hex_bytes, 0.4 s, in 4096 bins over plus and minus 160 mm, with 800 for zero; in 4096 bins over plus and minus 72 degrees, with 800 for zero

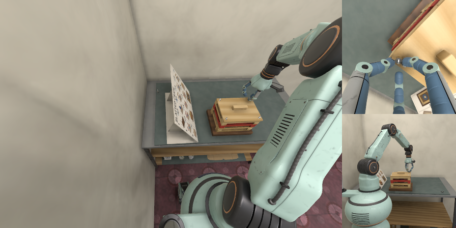R 461 544 473, 1 100 0, -96 1 -26, 22, tips 0 -18 147, 15 7 147, -20 11 146. Base. Camera 737, 0 84 54, 100 0 0

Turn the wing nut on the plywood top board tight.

7F07AC7FE7F6801CF5DD78008118017D480D7EA800800800800800800
